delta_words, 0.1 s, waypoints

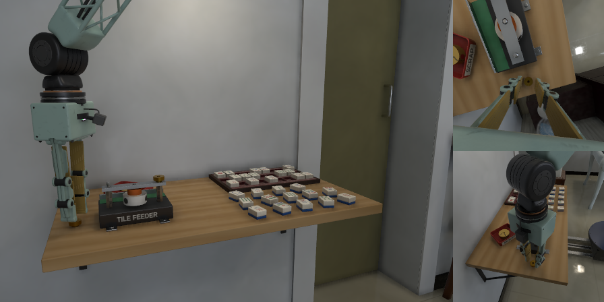R -353 265 730, 0 100 0, -6 0 -100, 38. Camera 312, 0 18 98, 100 0 0

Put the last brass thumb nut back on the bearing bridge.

R left 1 down 14 cw 1
